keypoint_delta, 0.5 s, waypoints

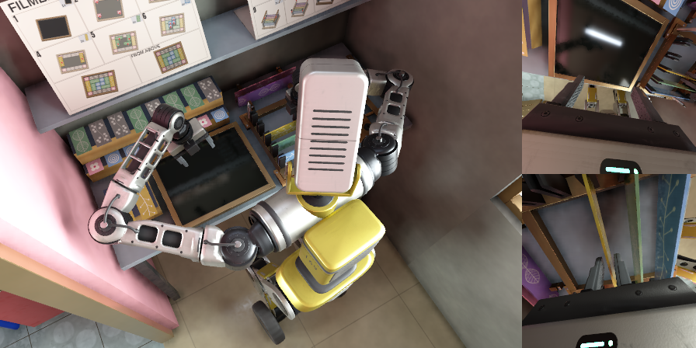R 114 1144 802, 0 100 0, 48 0 -88, 19. L -199 1001 589, 18 98 10, 81 -21 55, 85. Base. Camera 2049, -1 89 46, 100 1 0

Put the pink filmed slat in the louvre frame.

R473449533500500500500500500 L500500500 B500500500
